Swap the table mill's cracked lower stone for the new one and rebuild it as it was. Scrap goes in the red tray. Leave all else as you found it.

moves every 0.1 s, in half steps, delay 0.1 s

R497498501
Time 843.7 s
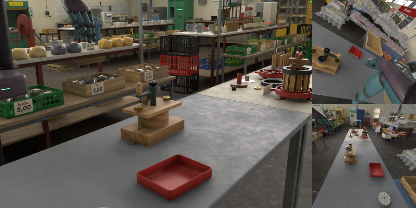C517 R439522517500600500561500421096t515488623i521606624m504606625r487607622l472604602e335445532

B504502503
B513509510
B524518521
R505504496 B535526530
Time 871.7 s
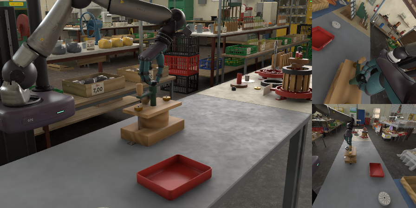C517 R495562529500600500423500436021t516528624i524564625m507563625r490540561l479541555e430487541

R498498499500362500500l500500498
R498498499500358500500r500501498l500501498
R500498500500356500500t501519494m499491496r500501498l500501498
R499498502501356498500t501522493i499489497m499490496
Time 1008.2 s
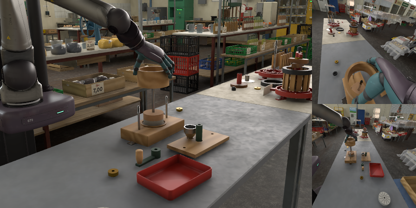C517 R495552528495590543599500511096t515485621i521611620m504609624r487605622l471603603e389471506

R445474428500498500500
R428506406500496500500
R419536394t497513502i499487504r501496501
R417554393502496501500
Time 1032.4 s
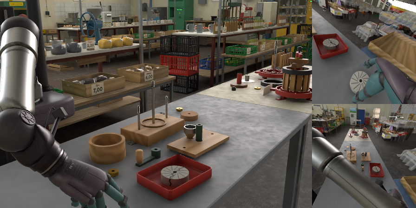C517 R467600394508594532597500475094t515492624i524601625m506601625r490540566l479539560e411516458

hold
hold
R501510503t500504500i500496500m500496500
R501520503t500505501i499498500m500498500
R501528503t500503500i500498500m500497500
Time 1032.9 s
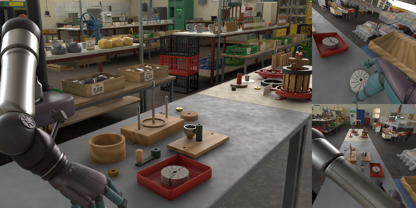C517 R467601394508594532597500475092t515493624i524600626m506601625r490540566l479539560e411517458

R499528502498500499500t500505501i500498500m500497500
R499520502t500499500i500501500m500499500
Rt500505500i500497500m500497500r500500499l500500499
R499500502t500498499i500500499m500501500r500500501l501500500
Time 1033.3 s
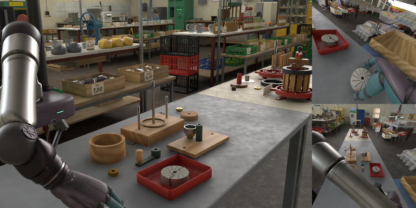C517 R468606394508595532597500475084t515498625i524597626m506597625r490540566l479539560e412519456

Rl500500501
Ri500502500m500501500r500500501l500500501
Rt500504500i500493501m500495500
Ri500493500
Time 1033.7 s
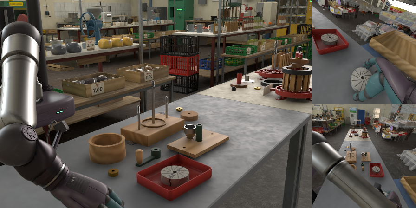C517 R468606394508595531597500475086t515497624i524597625m506598625r490540567l479539560e412519456

Rt500505500i500495500m500495500
Rt500504500i500496500m500495500
Rt500504500i500500501m500495500
Rt500504500i500501500m500495500
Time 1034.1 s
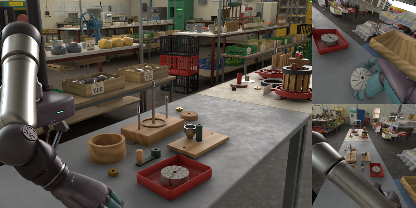C517 R468606394508595531597500475073t515503625i524590625m506591625r490540567l479539560e412519456

Rt500502500i500499500m500499500
Rt500509501i500495500m500496500r500500498l500500498
Rt500515500i499492500m500493499r500500497l501500497
Rt501518500i499491500m500491499r500500497
R499496502t501517499m500491499r500500497l501501497
R499484502m500491499r500500497
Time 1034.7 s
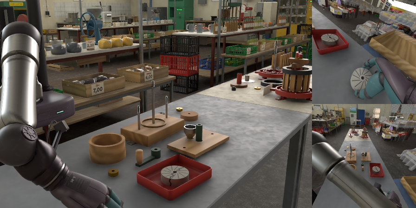C517 R468606394508595531597500475069t515505625i524589626m506589625r490540564l479539558e412519456

R500466504r500500497l500500498
R502432513r500500497l500500498
R506406529500498500500
R511386556500496500500r500501497l500501498
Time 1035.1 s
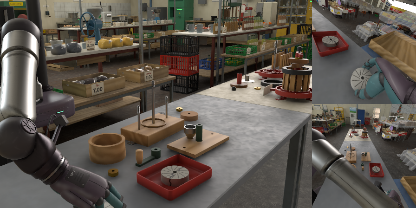C517 R468602395508595532597500475068t515505625i524589626m506589625r490540560l479540555e411516458

R516382579500494500500
R520388600500492500500e502404583
R521400613500490500500t500517499r500501498l500501498
R523412621500490500500
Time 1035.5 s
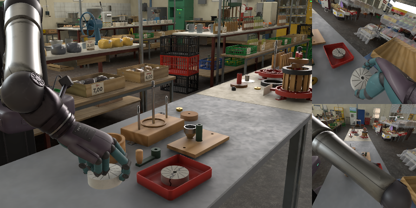C517 R470584404508595531597500478068t515505625i524589626m506589625r490541558l479541553e411500469

R523418625500490500500
R524426631502490501500r499502499
R525432634502490501500
R526438636502490501500
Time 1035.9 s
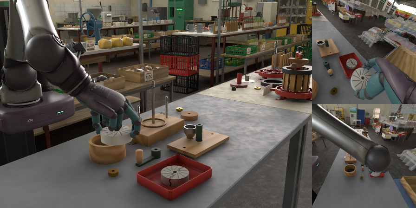C517 R475567428506595532599499484068t515506625i524589626m506589625r490542556l478542551e408485486

R526440636500488500500
R527446639500488500500
R527448639500490500500
R526454641500490500500
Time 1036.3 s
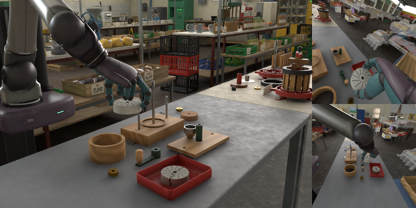C517 R480557453503595532600500491068t515506625i524589626m506589625r490543556l478542551e403475502

R527456642500488500500
R527460642500488500500
R526464644503488499500
R526468644503490499500
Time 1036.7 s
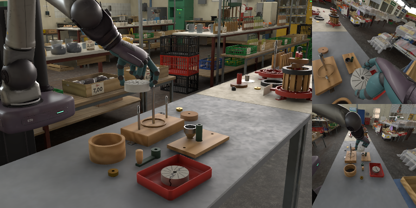C517 R485550478501595532600500497068t515506625i524589626m506589625r490543556l478542551e395470514

R526472644501490498500
R527478646500488500500
R525486645500488500500
R525498638500490500500t502517499
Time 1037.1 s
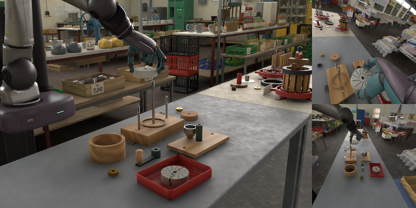C517 R490545504499595532600500504068t514506625i524589626m506589625r490543556l478542551e389468521

R522510623501492498500
R515526588501494498500
R507536551
R502536520500498500500
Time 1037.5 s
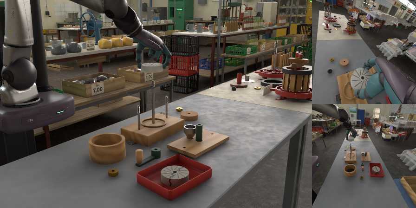C517 R494547526497595532600500510068t515506625i524589626m506589625r490543556l478542551e389468524

R499530506
R497516501
R496506500
hold
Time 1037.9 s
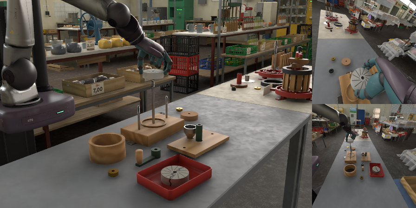C517 R495553529497595532599500511068t515506625i524589626m506589625r490543556l478542551e391468523

hold
hold
R497502498499500497500
R497506498
R497510498
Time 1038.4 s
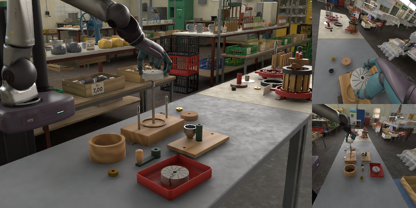C517 R495553529497595532599500511068t515506625i524589626m506589625r490543556l478542551e391468523

R497508498
R498508499
R497508501
R497508501t500517499
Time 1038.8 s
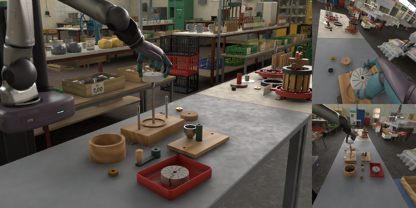C517 R495556528498595532599499511068t515506625i524589626m506589625r490543556l478542551e392468523

R496508500
hold
hold
hold
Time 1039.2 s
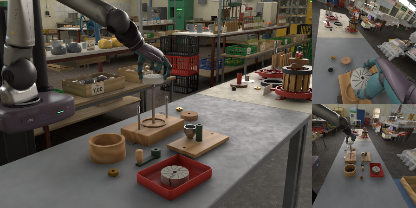C517 R495557529498595532599499511068t515506624i524589626m506589625r490543556l478542551e392469522

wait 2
R498510499
R498528499e518502501
R498556499
R497578501
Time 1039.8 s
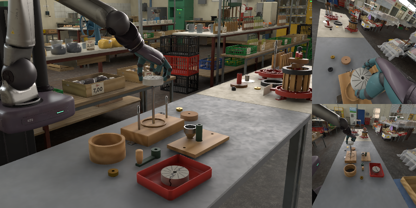C517 R495560528498595532599499511068t515506624i524589626m506589625r490543556l478542551e393469522

R497594498
R497602498
R497604498
R496600500
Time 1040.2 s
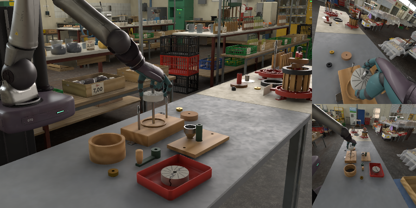C517 R495575528497595532599499511068t515505624i524589626m506589625r490543556l478542551e402471519

R496590500
R496574500
R497552501
R498532499
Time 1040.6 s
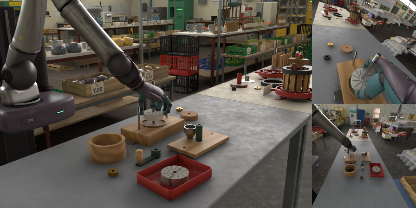C517 R495592528497595532599499511068t515505624i524588626m506589625r490543556l478542551e412477510

R498514499
hold
hold
hold
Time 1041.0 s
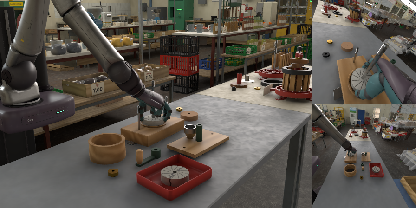C517 R495597528498595532599499510068t515506624i524589626m506589625r490543556l478542551e415479507

Rt500508500i500496500m500495500
R497496501t499500500i500500501m500499500
R497486501t500498500i500502500m500502500
R497470501t500496500i500504500m500504500
R497438501t500490500i500511499m500511500r500499502l500499501
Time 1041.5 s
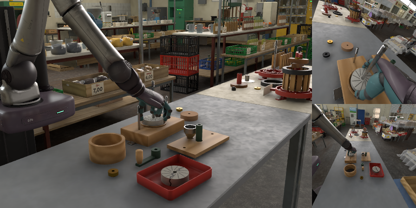C517 R495596528498595532599499511072t515503624i524590626m506591625r490543556l478542551e415479507

R498412499t500488500i500510500m500511500r501497503l501497503
R498392499t500492500m500507500r500498506l501498505
R499384502t500498500r500499504
R509376512500494500500l500500502
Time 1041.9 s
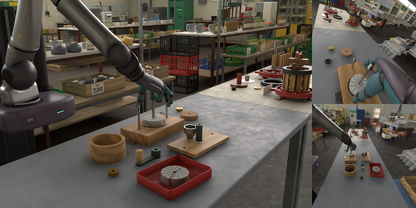C517 R495580528498595532599499511095t515491624i524601626m506601625r490540560l479539555e407473515

R521374527500486500500r500500502l500500502
R543394549500474500500
R562426572499462502500r500500502
R580472589501452503500r500500502l501500502e590532498
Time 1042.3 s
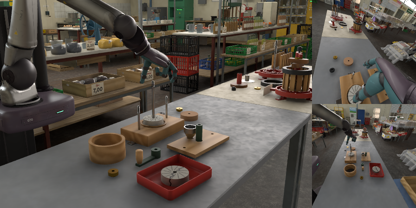C517 R500560534495595531598499521094t515492624i524601626m506602625r490540563l478539557e399470521

R588510599502446501500r500500502e619550496
R589544602502446501500r500500502
R584566597501450498500l500500501
R577584590501454498500
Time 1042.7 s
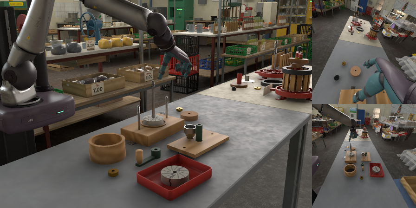C517 R515562551483595527586500551094t515492624i524601626m506602625r490540565l479539559e417478521

R569598580501458498500
R560610571502462501500
R550618560500468500500
R538620546501476498500
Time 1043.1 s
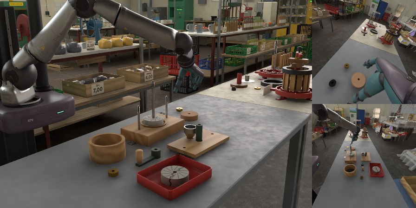C517 R528580565476594523570501571094t515492624i524601626m506602625r490540566l479539560e440495522

R524612530501484498500
R511588516
R503560507
R499530502
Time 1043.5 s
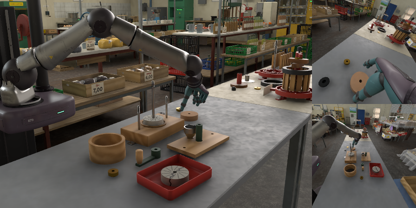C517 R532599571474594520563500578094t515492624i524601626m506602625r490540566l479539560e452511523

hold
hold
hold
R498510499t500504500i500496500m500496500
R498520499t500504501i500499500m500498500
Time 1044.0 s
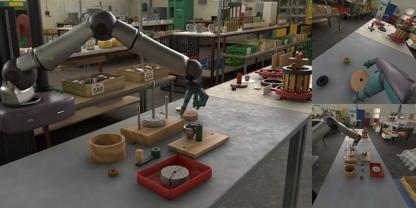C517 R532602571475595521563500578094t515492624i524601626m506602625r490540566l479539560e453513523

R498530499t500503500i500498500m500497500e510518506
R498530499t500505501m500498500
R497520501t500500499
Rt500504501i500498500m500497500l500500499
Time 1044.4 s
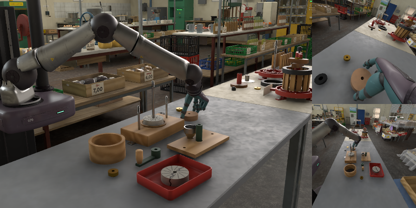C517 R532606571475595521563500578085t515497625i524598626m506598625r490540566l479539560e454515523

Rt500498499i500500499m501500500l501500500
Rm500501500
Rm500501500
Rt500504500i500495500m500495500
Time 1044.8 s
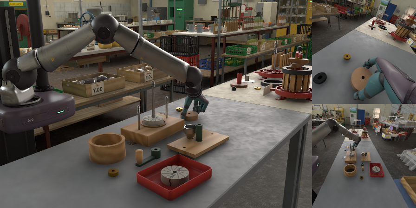C517 R532608571475595521563500578084t515498625i524597625m507597625r490540566l479539559e455516523

Rt500505500i500494500m500495500
Rt500505500i500494500m500495500
Rt500504500i500494500m500495500
Rt500504500i500494500m500495500
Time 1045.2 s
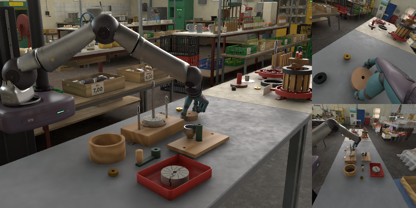C517 R532608571475595521563500578075t515502624i524591625m506592625r490540566l479539559e455516523

Rt500499500i500494500m500495500
Rt500503500i500498500m500499499
Rt501513500i499495500m500496499r500500498l500500498
Rt501523499i499492500m500493499r500500497l500500497
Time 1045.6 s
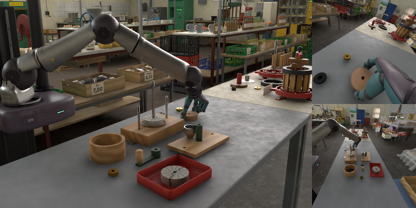C517 R532608571475595521563500578071t515501624i524587625m506588625r490540566l479539559e455516523

Rt501524499i499489500m500491499
R498496499t501524499i499487500m500488499r500500497l501500497
R498484499r500500497
R497464498l501501498
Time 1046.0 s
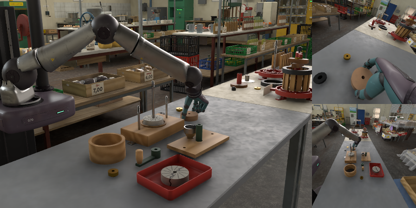C517 R532608571475595521563500578068t515505624i524588625m506588625r490540562l479539556e455516523

R493430496500498500500t502524498r500500497l500500498
R487398490500494500500
R478374478500488500500r500501497l500500498
R468362467500482500500
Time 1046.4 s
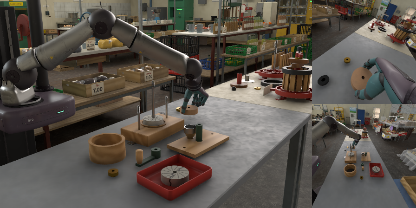C517 R532598570474595520562500578068t515504624i524587625m506588625r490540559l479539553e452511523

R458362454500474500500
R449368444500470500500r499501499l500501499
R439376434500464500500e462458478
R432384427500460500500e465462477
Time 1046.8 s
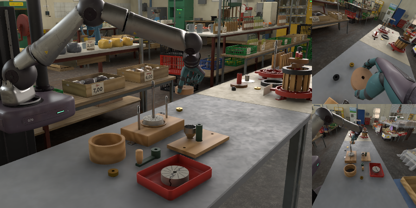C517 R525575563472595516551500586068t515505624i524587625m506588625r490541557l479540552e444500520

R424394420500454500500r500501499l500501499e468468476
R420402415502452501500
R414416409501448503500
R412430406499446502500
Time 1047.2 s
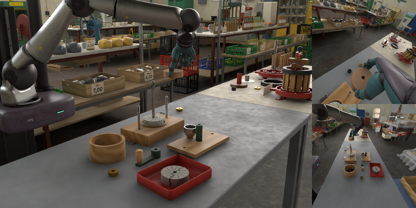C517 R513556549469595509527500596068t515505624i524587625m506588625r490542556l478541551e437493515

R416458410499450502500
R427486424500456500500
R448516446501470503500
R471534471501482503500
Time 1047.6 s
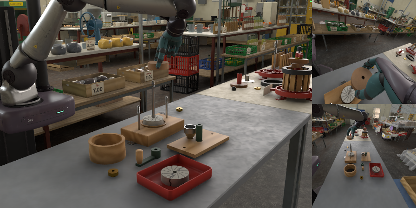C517 R499547533468595499497500600068t515505624i524587625m506588625r490542556l478541551e432489510

R487538487
R493532496
R497518498
hold
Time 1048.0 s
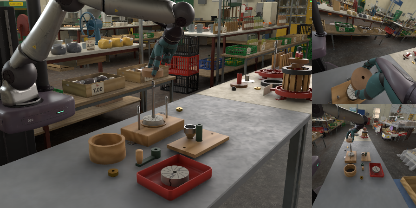C517 R495553529467594497489500599068t515505624i524587625m506588625r490542556l478541551e432490509

R497500501
hold
hold
R498502499499500497500
R497506498
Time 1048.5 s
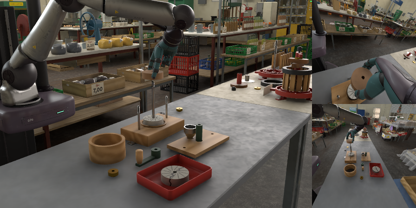C517 R495554529467594497489500599068t515505624i524587625m506588625r490542556l478541551e432490508

R497510498
R498508499501500498500
R498508499
R497508501
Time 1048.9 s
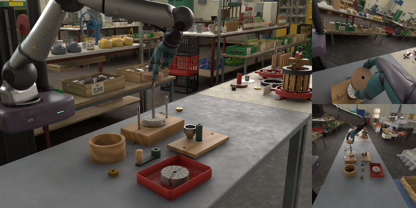C517 R495556529468595497489500599068t515505624i524587625m506588625r490542556l478541551e432490508

R496508500
R497508501
hold
hold
